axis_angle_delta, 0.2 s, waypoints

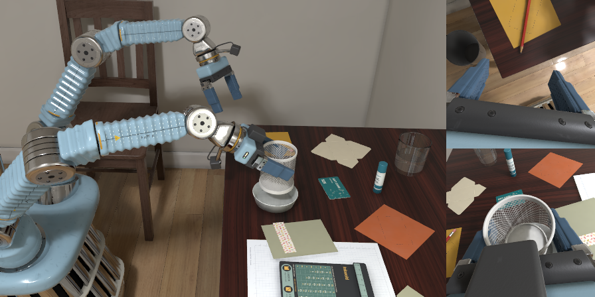R 772 -187 106, 86 7 -50, 8 -100 0, 82. L 635 133 95, 40 -25 -88, -52 -85 1, 94. Camera 655 -1083 717, -2 84 -54, 100 3 1

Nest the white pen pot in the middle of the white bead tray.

right position: -0.1 -1.0 -0.3; rotation: -0.10 0.93 0.36 0.1; gripper: 7.2
left position: 0.0 0.0 0.0; rotation: 0.76 -0.04 -0.65 0.6
